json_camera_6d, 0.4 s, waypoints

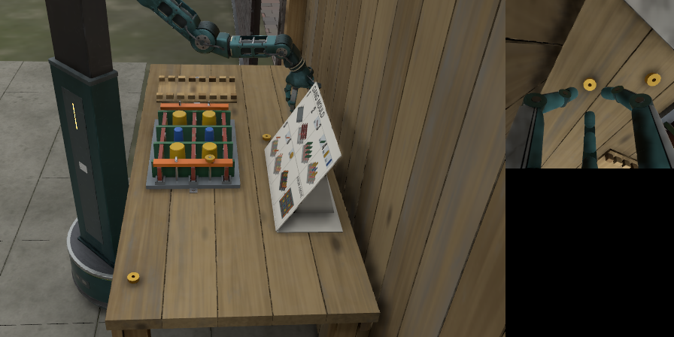R 159 -223 2003, -5 81 58, -99 4 -13, 43, tips 0 -30 152, 26 15 153, -26 15 152. Base. Camera 1054, 5 -81 -58
{"arm": {"position": [0.159, -0.223, 2.003], "rotation": [0.127, 0.579, -0.805, -0.991, 0.036, -0.131], "gripper": 0.043, "thumb": [0.000, -0.030, 0.152], "index": [0.026, 0.015, 0.153], "middle": [-0.026, 0.015, 0.152]}, "base": [0.000, 0.000, 0.000]}

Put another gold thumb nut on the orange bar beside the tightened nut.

{"arm": {"position": [0.158, -0.193, 2.023], "rotation": [0.127, 0.578, -0.806, -0.991, 0.037, -0.130], "gripper": 0.043, "thumb": [0.000, -0.030, 0.152], "index": [0.026, 0.015, 0.152], "middle": [-0.026, 0.015, 0.152]}, "base": [0.000, 0.000, 0.000]}
